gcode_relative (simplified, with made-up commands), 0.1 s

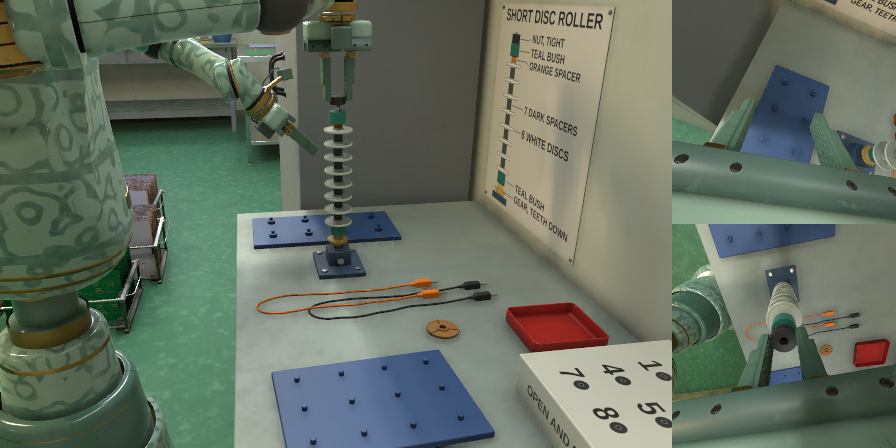R 519 45 337, 1 -1 -100, 100 -8 1, 27. L 514 256 195, 72 2 -69, 3 -100 1, 63. Base. Camera 211 -945 501, 27 89 -37, 96 -29 0

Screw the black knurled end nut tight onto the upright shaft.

T1 G91 G1 X0.4 Y-0.2 Z-1.4 A0.0 B0.0 C0.0 S22.1
